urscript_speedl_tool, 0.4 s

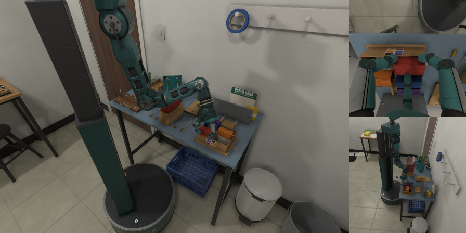R 150 589 643, 5 100 6, -40 -3 91, 51, tips 0 -34 153, 30 17 153, -29 17 153. Base. Camera 680, -1 61 79, 100 2 0

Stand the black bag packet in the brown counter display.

speedl(in_tool([-0.003, 0.002, -0.036, 0.01, -0.01, 0.00]), a=5)
rq_move(169)
set_thumb([0.000, 0.000, 0.000])
set_index([0.000, 0.000, 0.000])
set_middle([-0.002, 0.000, -0.002])
set_base([0.000, 0.000, 0.000])
